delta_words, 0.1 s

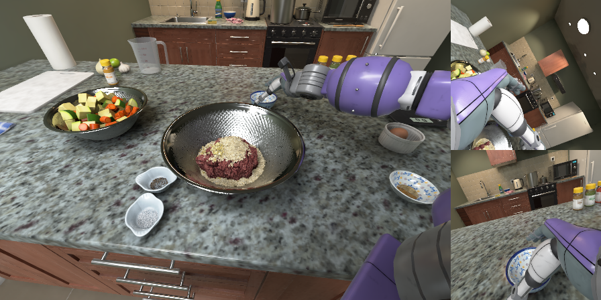R 133 298 632, -62 67 40, 46 -10 88, 96, tips 14 -14 122, 21 106 124, 4 114 124, -14 121 117. L -237 -57 145, 84 -9 53, 52 -9 -85, 96, tips 15 12 123, 21 -106 124, 4 -106 125, -13 -107 122. Camera 361, 0 67 74, 100 0 0

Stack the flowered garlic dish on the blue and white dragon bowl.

R up 1 tipaway 0 close 1t501500500i500500500m500501500r500500500 L right 0
